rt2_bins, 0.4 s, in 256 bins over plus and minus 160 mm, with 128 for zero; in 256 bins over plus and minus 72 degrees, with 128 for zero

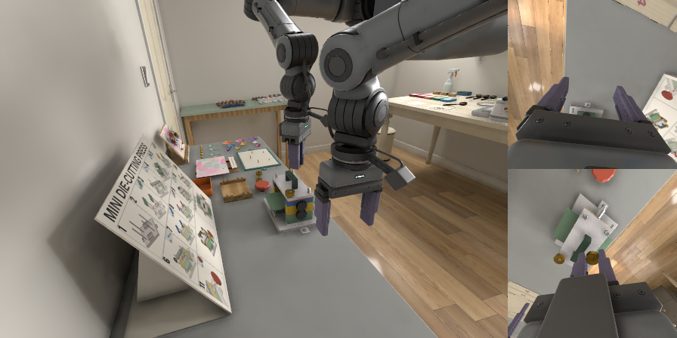R 362 -14 158, 0 0 -100, -70 -72 0, 24. L 374 251 146, 0 0 -100, 100 0 0, 83. Base. Camera 606 572 439, -18 -89 -42, -97 23 -7

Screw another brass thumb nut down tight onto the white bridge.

0 123 179 116 128 128 161 218 128 128 128 128 128 128 29 128 128 128
